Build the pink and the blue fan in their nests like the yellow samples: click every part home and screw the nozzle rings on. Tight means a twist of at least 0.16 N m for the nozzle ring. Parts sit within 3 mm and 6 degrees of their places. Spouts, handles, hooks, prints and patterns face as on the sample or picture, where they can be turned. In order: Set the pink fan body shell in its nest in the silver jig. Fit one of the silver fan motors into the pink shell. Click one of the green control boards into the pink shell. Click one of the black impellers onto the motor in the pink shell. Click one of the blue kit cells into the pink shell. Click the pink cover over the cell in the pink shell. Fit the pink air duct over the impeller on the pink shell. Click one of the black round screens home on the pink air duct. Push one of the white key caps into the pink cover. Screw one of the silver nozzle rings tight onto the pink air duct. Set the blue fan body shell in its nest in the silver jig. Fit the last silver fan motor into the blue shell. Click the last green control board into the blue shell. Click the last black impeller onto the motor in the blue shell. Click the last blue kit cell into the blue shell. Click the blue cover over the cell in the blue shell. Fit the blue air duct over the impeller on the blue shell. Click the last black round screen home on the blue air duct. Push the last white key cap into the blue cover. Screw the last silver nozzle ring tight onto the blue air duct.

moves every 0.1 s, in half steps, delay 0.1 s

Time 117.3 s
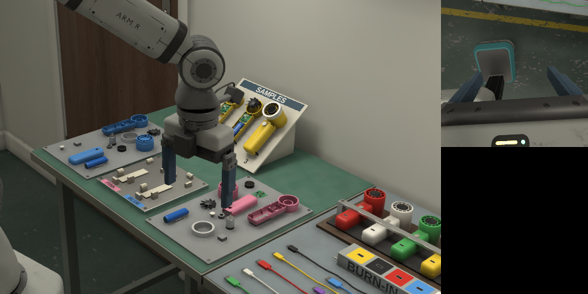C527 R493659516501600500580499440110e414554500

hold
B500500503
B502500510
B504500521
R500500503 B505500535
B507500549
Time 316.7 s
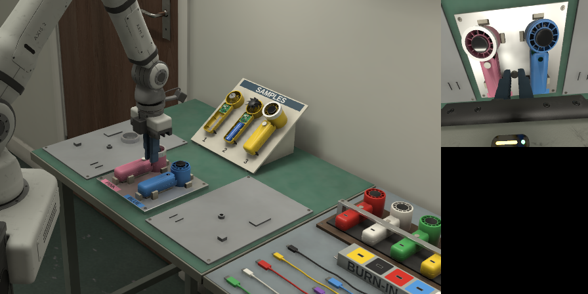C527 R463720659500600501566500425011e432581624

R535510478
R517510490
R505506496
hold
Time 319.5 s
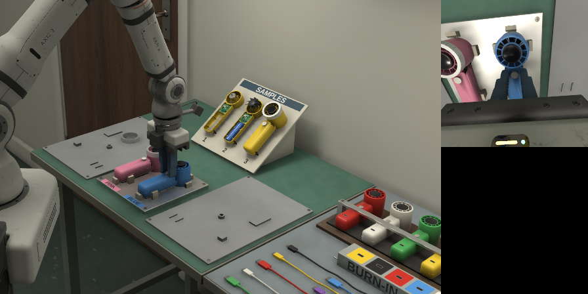C527 R472725653501600500566500425019e439585623

R498464503500498500500
R491462516500488500500
R483472535500474500540
R472482561500454500540
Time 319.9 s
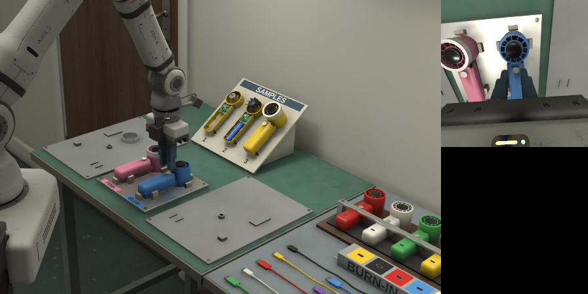C527 R471720654501600500569500427019e436582621

R463488581500440500540
R458496592500430500540
R457500597500428500535
R456504598500428500500
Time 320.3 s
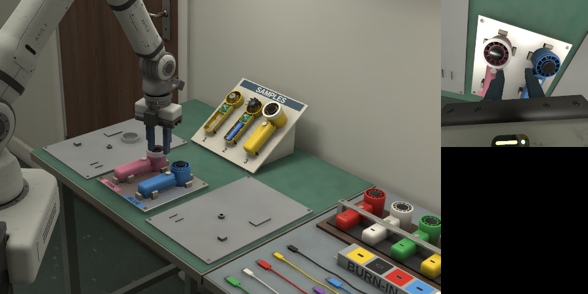C527 R465717668501600500589499454034e430583628

R454506597502426501500
R455508596502426501500
R455512596500428500500
R455516596500428500500
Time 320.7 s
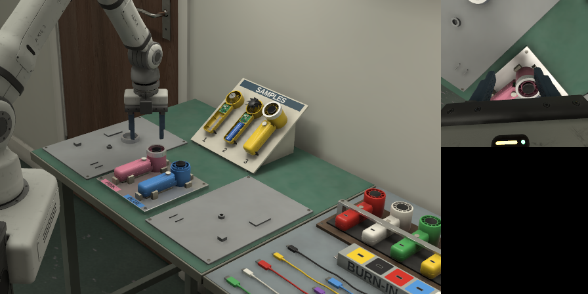C527 R456718688501600500600499507065e424589639

R455520596502428501500
R459524591502430501500
R461530585502436501500
R468534568500450500500
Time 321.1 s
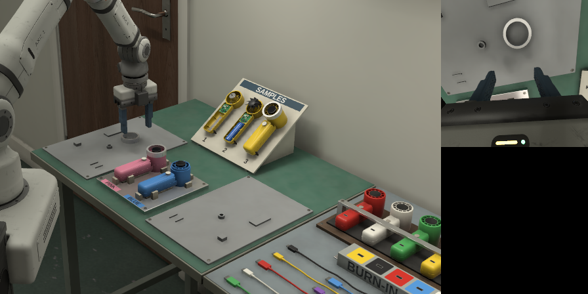C527 R446722711500600500579500562065e419599650

R480534547500464500500
R490526525503480500500
R496516509503492500500
R499506502
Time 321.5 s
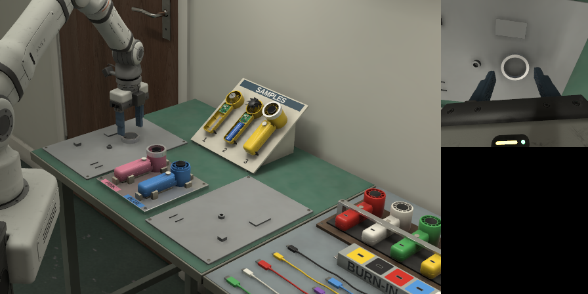C527 R441729722500600500558500581065e416609657

R500502500
hold
hold
R500510500
R500520500
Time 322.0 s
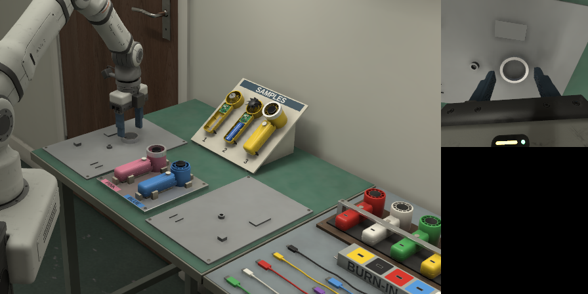C527 R441730722501600501558499582065e416609657

R498524499
R500518500
R500512500
R500508500
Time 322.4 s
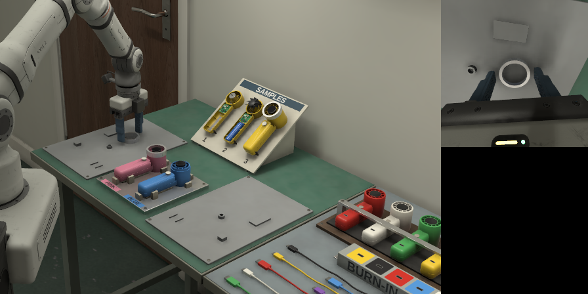C527 R440734722501600501558499582065e417612658

hold
hold
R500498500500500500484
hold
hold
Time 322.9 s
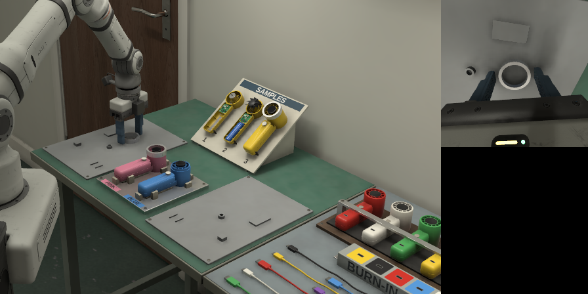C527 R440735722501600501558499582065e417613658

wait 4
R500500500500500500497
R500500500500500500497
R500500500500500500497
R500500500500500500497
R500500500500500500497
hold
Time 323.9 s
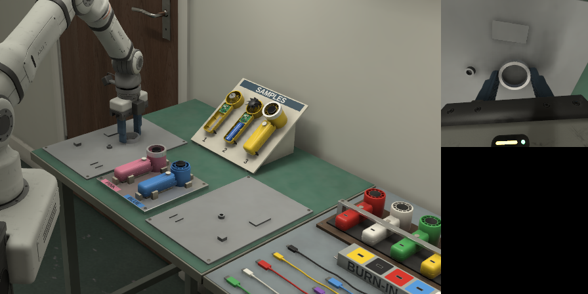C527 R441735722501600501558499582051e417613658

hold
R500490500
R501478498
R503466492500498500500
R510458482500494500500
R525450461500484500500
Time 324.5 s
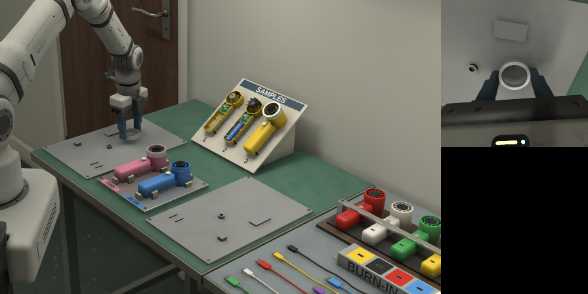C527 R441731722501600501557499582051e417610657

R538450439499476502500
R549456422499472502500
R554464416500468500500
R555472411500466500500
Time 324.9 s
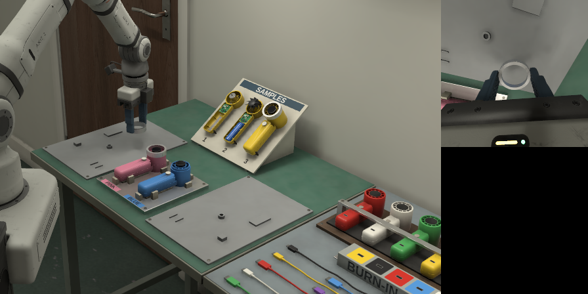C527 R446722713500600500547500589051e420599649

R556476410498466499500
R557482411498466499500
R556486410500464500500
R557492408500464500500
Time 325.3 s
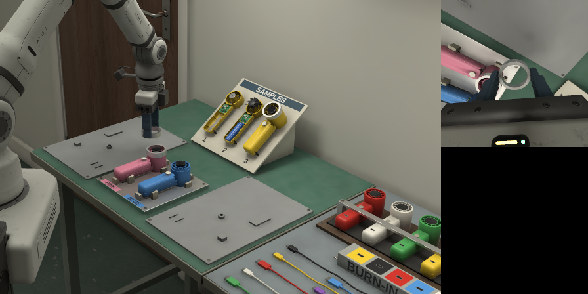C527 R458717694500600500524500597051e426590638

R557494408498464499500
R557500411498466499500
R554504416500468500500
R545510429500472500500
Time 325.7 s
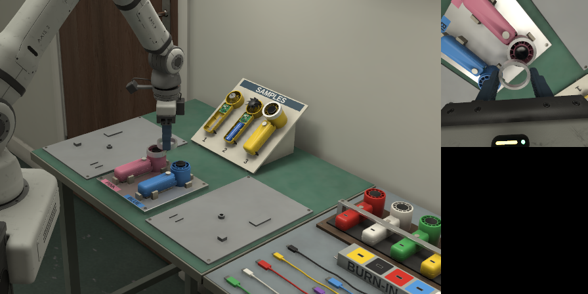C527 R472715672500600500494500600051e433585628

R533514445498478499500
R519516469498488499500
R509514487500494500500
R503508495500498500500
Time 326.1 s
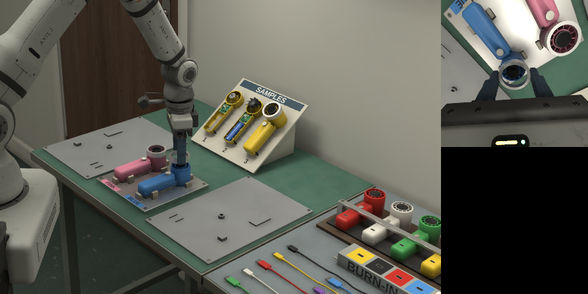C527 R479718660500600500479500598051e438585622

hold
hold
hold
R499504502
R499510502
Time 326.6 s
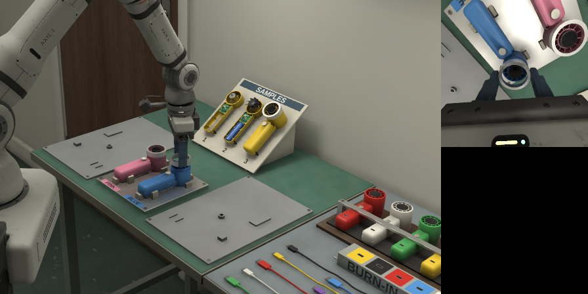C527 R480719659500600500478500598051e439585622

R499514502
R500512500
R500506500
hold
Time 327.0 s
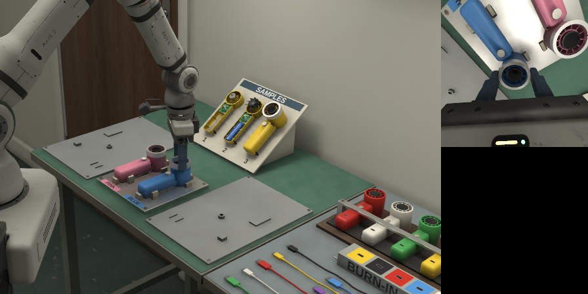C527 R479722660500600500478500598051e440587623

hold
R500500500500530500500
R500502500500562500500
R500502500500588500500
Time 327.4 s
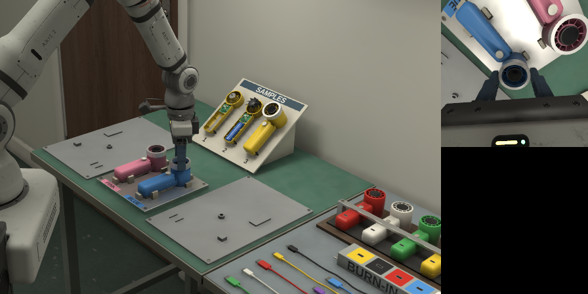C527 R479722660500600500492500600051e440587623

R500502500500604500500
R500502500500612500500
R500502500500614500500
R500502500500614500500
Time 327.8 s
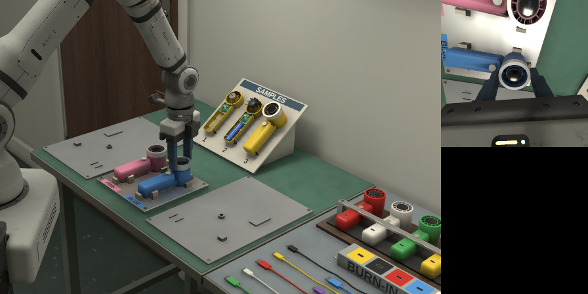C527 R479722660501600500562499578051e440587623

R500502500500612500500
R500502500500612500500
R500502500500614500500
R500502500500614500500
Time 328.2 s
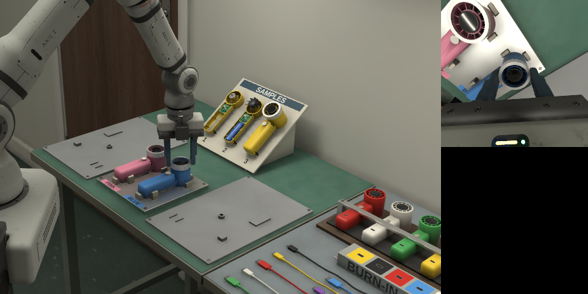C527 R480722660501600500600499507051e440587624

R500502500500614500500
R500502500502612501500
R500502500502612501500
R500502500500614500500
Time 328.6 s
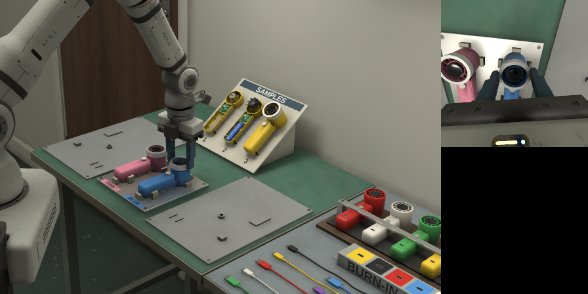C527 R480722660501600501573500432051e440587624

R500502500499614502500
R500502500500614500500
R500502500500614500500
R500502500500612500500
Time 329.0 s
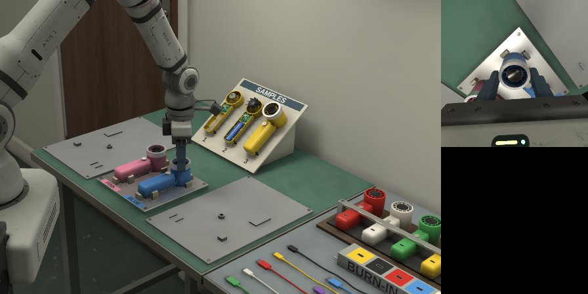C527 R480722660501600500499500400051e440587624

R500502500502612501500
R500502500502614501500
R500502500500614500500
R500502500500614500500
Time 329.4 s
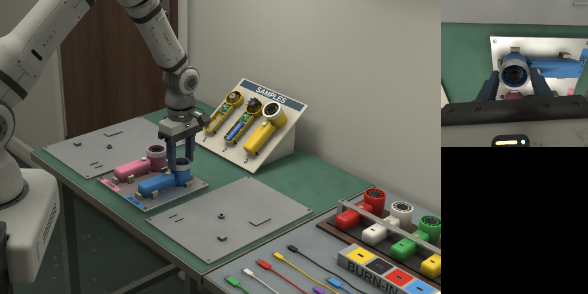C527 R480722660500600500426500433051e441587623

R500502500500612500500
R500502500500612500500
R500502500500610500500
R500500500500598500500
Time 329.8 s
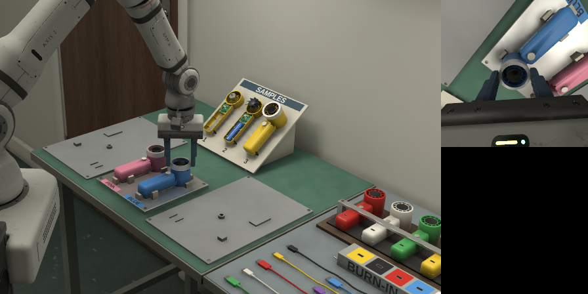C527 R480722660500600500400500498051e441588624

R500500500500578500509
R500500500500546500500
hold
hold
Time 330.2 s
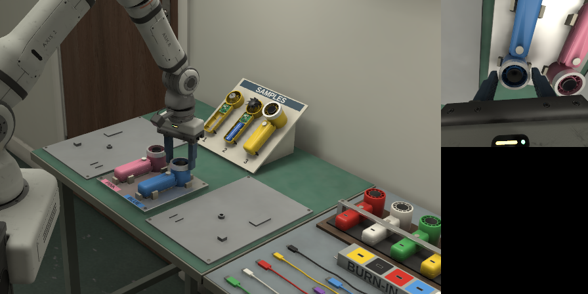C527 R479722660500600500415500552056e441587623

R500500500
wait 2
R500500500500472500500
R500500500500440500500
R500500500500414500500
